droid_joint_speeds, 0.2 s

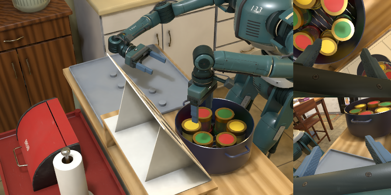R joints 73 23 -76 49 -29 96 -97, 501 -50 168, -53 83 -20, 84 54 1, 88. L joints 105 53 -93 78 -83 101 -34, 521 355 225, -1 1 -100, 86 51 0, 78. Torso joints 431. Base. Camera 1102 1337 1141, -29 -74 -60, -91 40 -5

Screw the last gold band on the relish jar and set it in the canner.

done
